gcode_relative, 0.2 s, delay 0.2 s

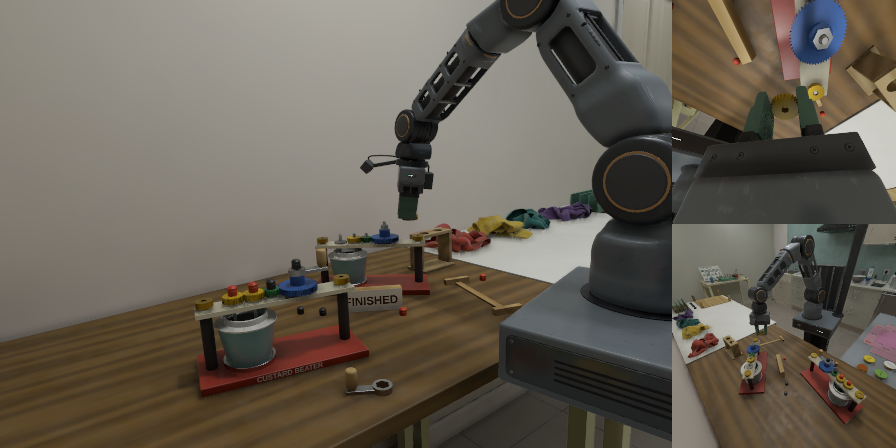R 526 -83 196, 11 8 -99, 63 -78 0, 31. Base. Camera -54 691 365, 71 -68 -19, -70 -71 -6

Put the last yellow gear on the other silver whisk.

G91 G1 X42.2 Y16.9 Z3.8 A0.0 B0.0 C0.0 S24.6
